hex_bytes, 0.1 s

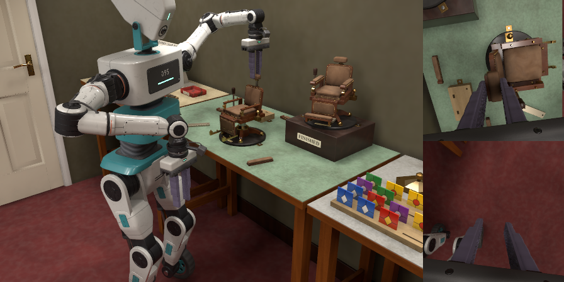R -123 700 1135, 0 100 0, -57 0 -82, 40. L 184 466 1813, 0 100 0, -81 0 -59, 25. Base. Camera 753, -1 40 92, 100 4 0

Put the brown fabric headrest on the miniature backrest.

800800800800800800B00800801829800800800FFF800800800
